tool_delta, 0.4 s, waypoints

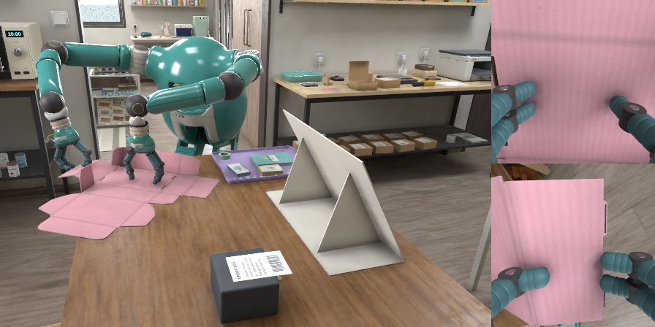R -569 536 1242, 26 96 -8, -93 27 26, 42, tips 0 -29 129, 12 31 131, -12 31 131. L -320 525 1155, 1 100 -1, -97 1 25, 72, tips 0 44 146, 12 -44 147, -12 -45 147. Base. Camera 545, 1 38 93, 100 -2 0

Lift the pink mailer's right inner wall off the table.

R502517500499499500499t500498502i500497500m500497500 L500500519501500500504t500505500i500499500m500503501 B501500500
